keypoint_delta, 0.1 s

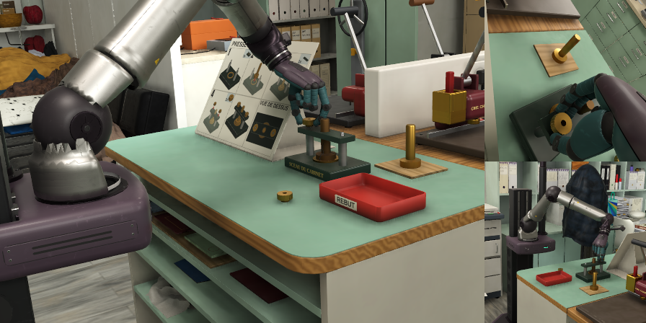R 131 274 1309, 0 100 0, 88 0 -47, 27, tips 15 26 125, 24 68 126, 6 68 126, -10 40 66, -21 39 59. Camera 382, -2 27 96, 100 7 0

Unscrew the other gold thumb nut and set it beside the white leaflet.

R500500500514500489487500510t500504500i500497500m500498500r500500500l500500500
